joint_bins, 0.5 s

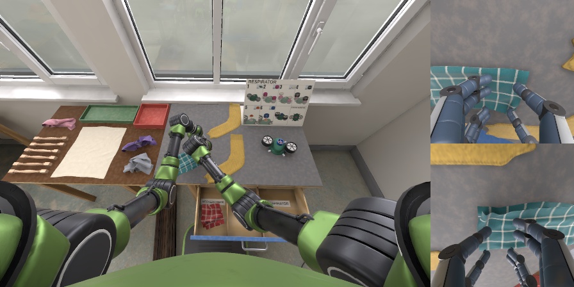R joints -40 18 81 -36 -91 -85, 531 82 800, 12 18 -98, -59 81 8, 35, tips 0 -27 145, 12 26 146, -12 26 147. L joints -5 22 76 34 -83 125, 598 113 800, -14 0 -99, 45 -89 -6, 35, tips 0 27 145, 12 -26 146, -12 -26 146. Torso joints 609. Base. Head 0 57. Camera 104 1 1601, 54 0 -84, 0 -100 0

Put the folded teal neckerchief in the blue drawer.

130 126 122 129 133 134 73 128 128 128 128 128 128 128 128 128 127 129 118 129 136 123 71 128 128 128 128 128 128 128 128 128 128 128 128 128 128 128
